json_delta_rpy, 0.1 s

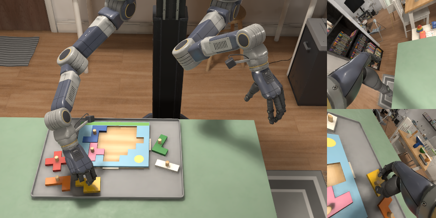R 650 -307 848, 0 0 -100, 79 61 0, 28, tips 15 25 124, 24 68 125, 6 68 125, -10 40 66, -22 40 59. L 573 271 1119, 0 0 -100, -82 -57 0, 96, tips 15 12 123, 21 -106 124, 4 -106 125, -13 -107 122, -28 -104 102. Base. Camera 1437 -70 1990, -70 2 -71, 1 100 3

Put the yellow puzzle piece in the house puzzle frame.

{"right": {"position": {"x": 0.2, "y": 0.1, "z": -5.0}, "grip": 0.22, "thumb": {"thumb_x": 0.1, "thumb_y": 1.9, "thumb_z": 0.0}, "index": {"index_x": 0.0, "index_y": -2.1, "index_z": 0.0}, "middle": {"middle_x": 0.0, "middle_y": -3.1, "middle_z": 0.0}}}
